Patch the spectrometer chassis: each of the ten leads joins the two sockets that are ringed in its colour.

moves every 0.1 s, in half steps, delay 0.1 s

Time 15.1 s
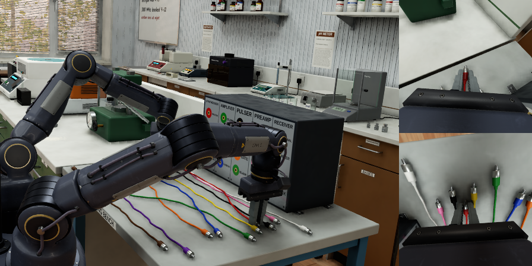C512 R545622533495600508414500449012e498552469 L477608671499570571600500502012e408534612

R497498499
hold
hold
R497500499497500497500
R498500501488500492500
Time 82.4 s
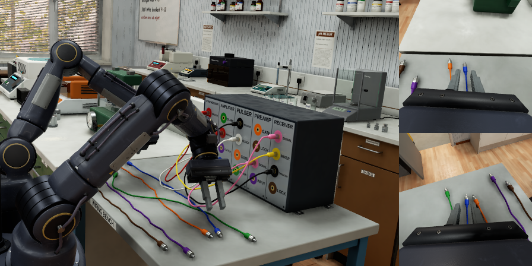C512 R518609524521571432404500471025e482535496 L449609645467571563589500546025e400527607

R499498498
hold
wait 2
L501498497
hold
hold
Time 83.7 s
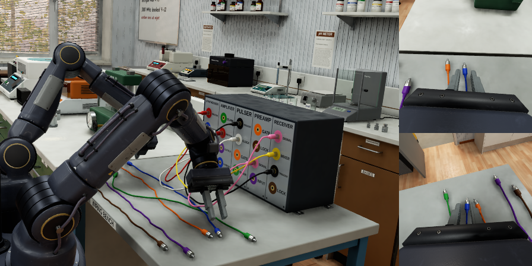C512 R520615517526571434407500463022e483535491 L447616649467571563589500546025e402530610

R501532488 L490526516
R500516496 L494510507
hold
L498500501
hold
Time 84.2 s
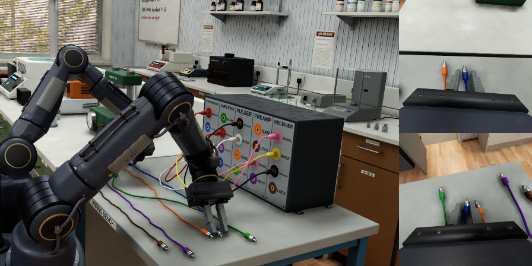C512 R521621515528571435408500461022e484536491 L445621652468571563589500546025e402531612

R499500498500500500478 L498500501500500500475
hold
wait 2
L497500499
hold
R497496499 L498496496
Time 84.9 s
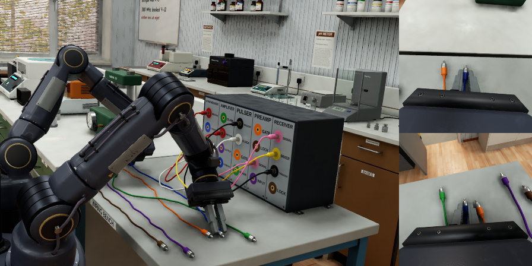C512 R521621515528571435408500460012e484536491 L445621652468571563589500546012e402531612

R494478505500496500500 L503482492500504500500
R491454518502490499500 L509466487501508497500
R487438535505480497500 L512456483500516496500
R491436546507470497500 L515454484499522494500
R491438557509466496500 L521452488498528492500
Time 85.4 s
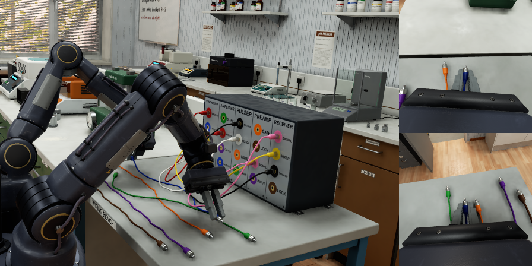C512 R519611520535572441413502451012e480532489 L447614650475572565593498538012e399528609

R493444565510464498500 L525452488497530493500
R493452571510464498500 L527454492497530493500
R495458575509464496500 L528454494498530490500
R496460577509464496500 L530456497498530490500
R493458580509462496500e497498508 L534454497498530492500
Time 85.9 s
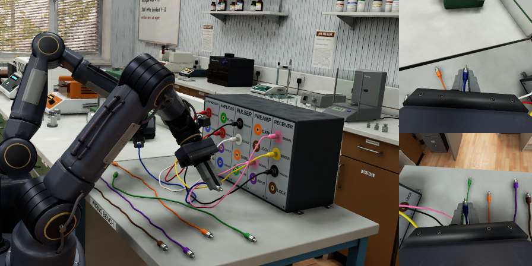C512 R518598539554575462434509425012e474527489 L455602648499574567599491511012e387522605

R492460579509464496500 L535456499498530492500
R494462578510464498500 L535456499498530490500
R491458579510464498500 L535454499498530490500
R492458577510464498500 L535456499498530492500
R490458578509464496500 L535458499498530492500
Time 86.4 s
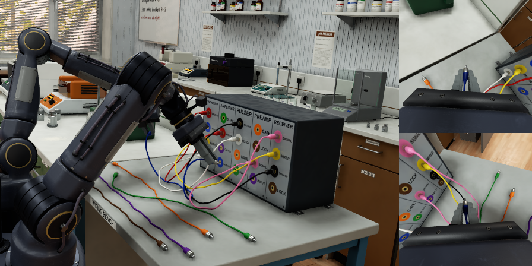C512 R516586563565576491466518408012e472526491 L465589648525575562597483481012e377519601

R491458579509464496500 L534456497498530490500
R488458578510464498500 L534456497496530491500
R490458578510464498500 L534454497498530492500
R488458578509462496500 L536454497498532492500
R488458578509462496500e513512514 L535456495498532492500
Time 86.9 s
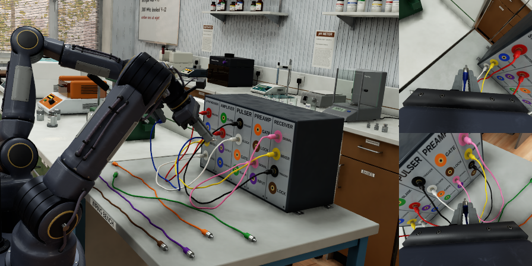C512 R513575585565573520500526404012e472527495 L475577648547573549586475455012e373519600

R488458578510464498500 L534456497498530490500
R490458578510464498500 L534454497498530490500
R495462579512464497500 L537456498498532492500
R503466578512464497500 L540462501498532492500
R519478569510466498500 L545470506498530492500e517524541
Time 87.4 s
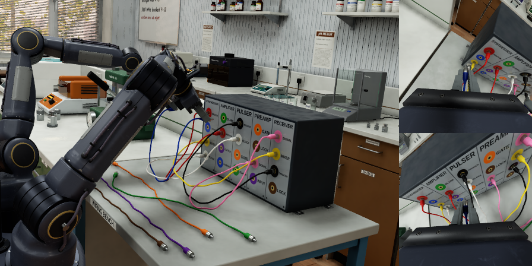C512 R511565604557569544528533410012e475530500 L484567648563570534570469436012e373520602

R531490558507470497500 L545476508498530492500e522528547
R540506543505478497500 L541486512498526492500
R540520530505486497500 L539494513498522492500
R533542518504492498500 L538510515500516496500
R520560510 L534522517499508498500
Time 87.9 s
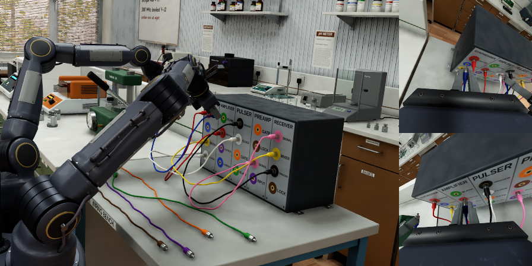C512 R521568618547565559548537421012e483539506 L497564652574566515549463421012e380528615

R508582503e522526501 L526536512499504498500
R500594500 L514546507
R496602500 L506554499
R494594505 L505552491
R488588517 L510544480
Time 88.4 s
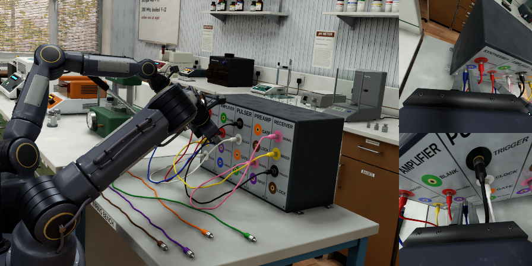C512 R522591620547565559548537421012e487544507 L501575654574565514548462421012e383532620

R481578531 L517532470
R482560533 L520520467
R485544525e504530531 L521512468
R496524515e507524519 L518506483
R508508507 L514502496
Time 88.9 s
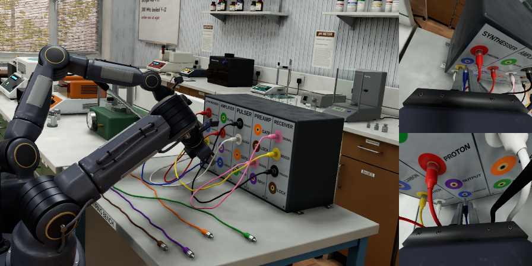C512 R518608627547566559548537421012e487551515 L506583647574565514548462421012e387532619

R508498503 L507498501
L502498499
hold
L499498498
R499498498
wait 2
L500496496
hold
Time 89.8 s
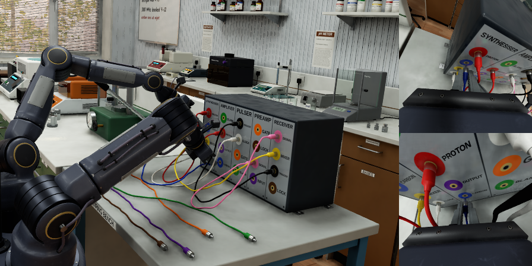C512 R520609628547565559548537421012e488552517 L508583648574565514548462421012e389533620

hold
hold
R502498499501500502500 L502498499
R507498501 L504498500
R511498504 L510498502
R513498505 L513498505
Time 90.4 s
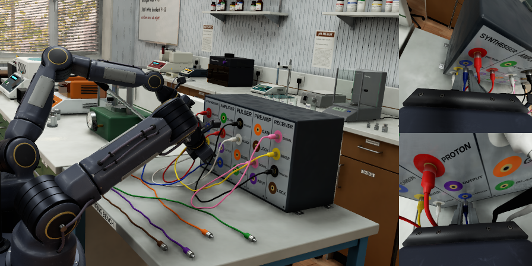C512 R520609628547566559548538421012e488553517 L508583648574565514548462421012e389533620

R514498507 L515498508
R517498508 L518498509
R523498511 L523496511
R528500513 L528496513
R525500511 L523496511
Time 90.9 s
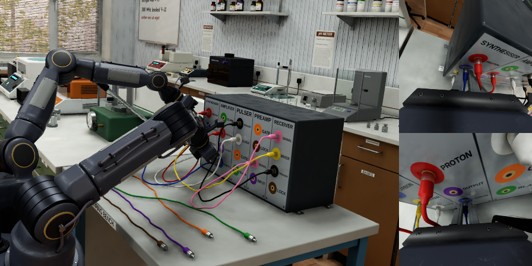C512 R523609630546566559548537420012e488556519 L511583650573567513548463421012e394536622

R519498509 L519496509503498497500
R511498504 L511496504
R502498499 L502496499
R501498497 L501496497
hold
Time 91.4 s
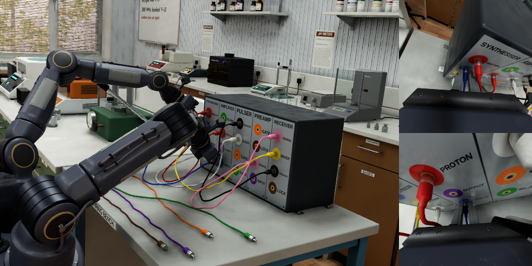C512 R523609630546566559548538421012e488555519 L511583650574566513548463420012e393535621

hold
R501498497 L500496496
R497498495 L497496495
hold
hold
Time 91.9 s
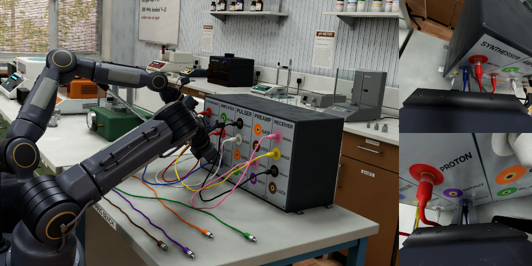C512 R523609630547565560548538421012e488555518 L511583650574566514548463421012e392535621

hold
R496498495498500501513 L495496494500500500513
hold
hold
hold
hold
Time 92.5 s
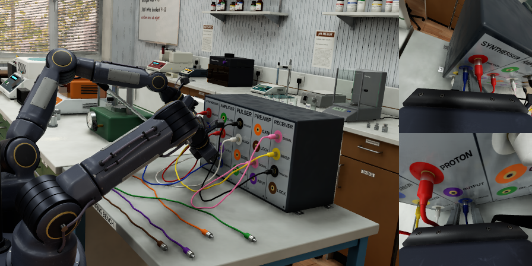C512 R523609630547566559548537421025e488554518 L511583650574565514548462421022e391534621

R500498496 L499496494
R493488485 L491488486
R479470470 L474478481
R465448452 L454464477
R452432439 L437450479
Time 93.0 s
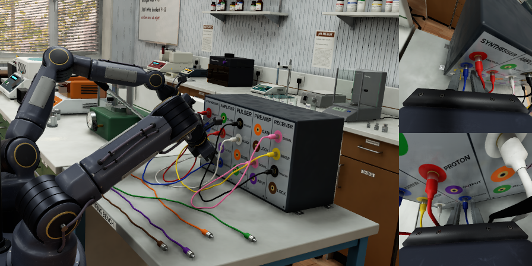C512 R520605626547566559548537421025e487551515 L507581649574566514548462421024e389533620

R447428434500502500500e483444440 L432446481501498502500
R448426431498506501500 L431442484502494504500
R454432429494514501500 L431450484503486505500
R457434423492526502500 L427460481505478506500
R470448412490534502500 L427478470506474508500
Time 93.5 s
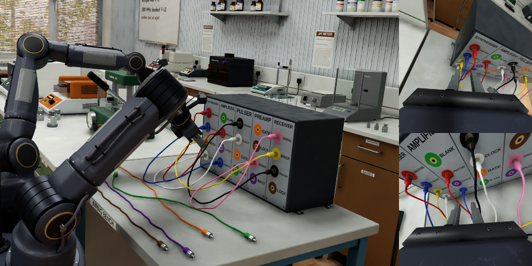C512 R506584606553567552539535415025e478532498 L487567643570568523557466425025e371521605

R492468402487538501500 L430500462505472511500
R514492397486538502500 L438522456505470511500
R529510396487538501500e489486467 L442536452505470511500
R538520396487540501500 L444540451505470511500
R538522401487538501500 L448540454505470511500
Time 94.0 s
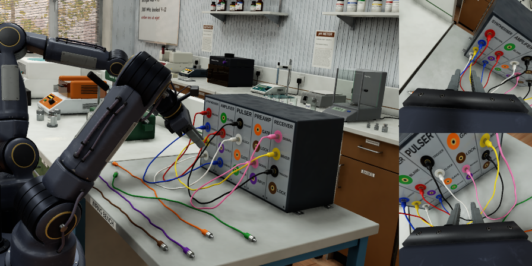C512 R509582582564572527511527404025e473526490 L472571633557571541576475440025e363517593

R537522399488538503500 L448540454505470511500
R537520399488538503500 L448540454505472511500
R535520400487536501500 L448540454504472509500
R533520401487536501500 L447540452504470509500
R534520403487538501500 L446540450505470511500
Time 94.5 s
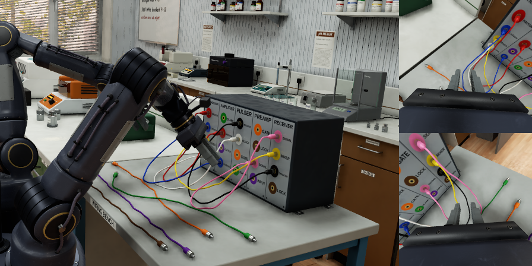C512 R520589553566575493473515405025e470524482 L456584620534573559592486464025e362516591

R535520400487538501500 L443540449505470511500
R532522403487536501500e510506484 L443544454505472511500
R531524402489538501500 L445552457505470511500
R529536411489536501500 L453560469504472509500
R526554424487536501500 L464568484504474509500
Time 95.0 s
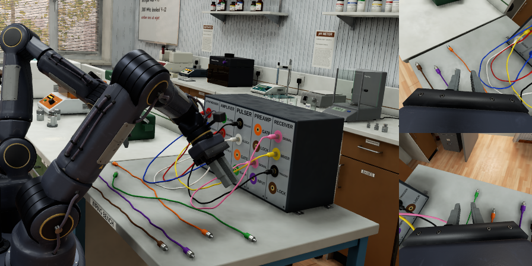C512 R528595529559573466444506417025e472524479 L443595609512572568599495487025e370517596

R521562440489530501500 L476566496503478507500
R516562464494520501500 L488554503503486505500
R507544481496512500500 L491536504
R501518493 L495516503498498501500
R497502499500500500500
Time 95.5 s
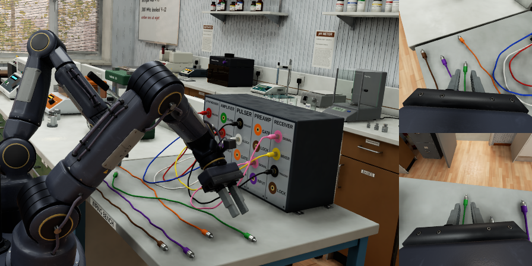C512 R533609518549571449428500430025e479530483 L439609609500570571600500500025e387521602

R497498499
L499498498
R504508494 L498508505
R511524486500502500500 L499524518
R519538480500504500500 L500538529e522516523
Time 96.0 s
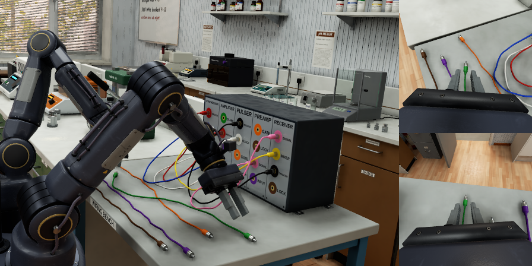C512 R534612516549571449428500430025e480531483 L439612611499571571600500501025e388521603

R522542476500504500500 L498542534e523520527
R520538477500504500500 L498540529e519518522
R516530482 L497530521
R508516490 L497518512
R502506495 L498506505
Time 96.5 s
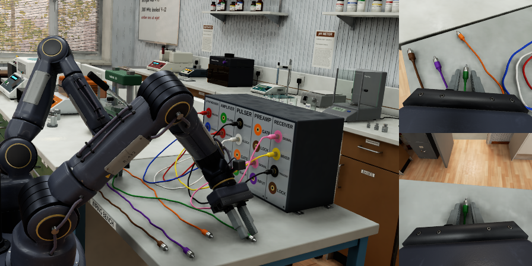C512 R539621512547571448426500432025e484534484 L439620617499571571600500501025e392525608

hold
hold
hold
R499500498500500500475 L499500498500500500475
hold
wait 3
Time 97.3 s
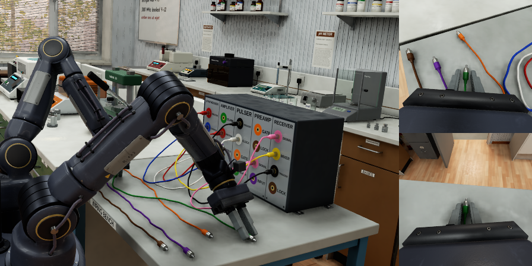C512 R539621511548571448426500432013e484535483 L439621618500571571600500501018e392525608

hold
R496496500 L497498499
R490476507503496501500 L497488495
R485452516504490500500 L499474489500502500500
R479432530508482498500 L504462485501506497500
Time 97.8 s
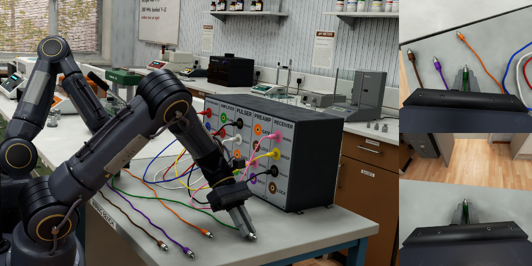C512 R538618512549571450428500431012e483534483 L439620617499571570600500500012e392525608

R476424542512474497500 L508456483501510497500
R475424556514468498500e460470466 L515450484498514496500
R479430565514464498500 L525446486498518496500
R483440572514464498500 L534446493498520496500
R484444580516464497500 L544448499498522496500
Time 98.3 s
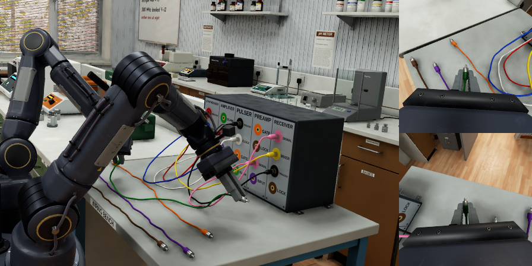C512 R533599526561575473449510414012e473525475 L443607613510571569599498488012e382520602

R485448582516466497500 L551456505497522495500
R485448582514466498500 L554458508497522495500
R484450580514466498500 L555462510498520496500
R482448581516464497500 L555462510498520496500
R482448581516464497500 L555462510497522495500
